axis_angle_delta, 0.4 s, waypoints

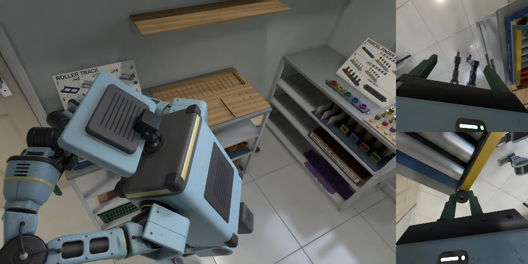R 554 -85 880, -1 0 -100, -98 22 1, 29. L 412 129 1066, 0 0 -100, 0 -100 0, 110. Base. Camera -65 527 1880, 7 -66 -75, -98 -18 7

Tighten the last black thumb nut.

right position: 0.0 0.0 0.0; rotation: -0.01 0.00 1.00 5.6; gripper: 2.5
left position: 0.0 0.0 0.0
base: 0.0 0.0 0.0
